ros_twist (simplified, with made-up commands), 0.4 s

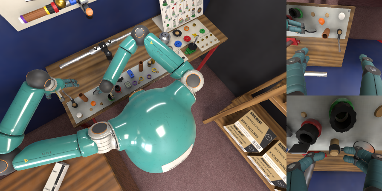R 384 103 47, 45 -5 -89, -1 100 -5, 42, tips 0 -30 130, 12 29 131, -12 29 131. L 391 313 226, 27 0 -96, -1 100 0, 126, tips 0 75 145, 12 -74 147, -12 -74 147. Base. Camera -67 134 932, 28 -21 -94, -54 -84 3

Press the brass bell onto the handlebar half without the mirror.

right_twist: {linear: {x: 0.018, y: -0.002, z: -0.035}, angular: {x: 0.00, y: 0.00, z: 0.00}}
right_gripper: {position: 0.033}
right_thumb: {thumb_x: 0.000, thumb_y: 0.012, thumb_z: -0.001}
right_index: {index_x: 0.000, index_y: -0.007, index_z: -0.001}
right_middle: {middle_x: 0.000, middle_y: -0.007, middle_z: -0.001}
left_twist: {linear: {x: 0.000, y: 0.000, z: 0.000}, angular: {x: 0.00, y: 0.00, z: 0.00}}
left_gripper: {position: 0.126}
left_thumb: {thumb_x: 0.000, thumb_y: 0.000, thumb_z: 0.000}
left_index: {index_x: 0.000, index_y: 0.000, index_z: 0.000}
left_middle: {middle_x: 0.000, middle_y: 0.000, middle_z: 0.000}
cmd_vel: {linear: {x: 0.000, y: 0.000}, angular: {z: 0.000}}
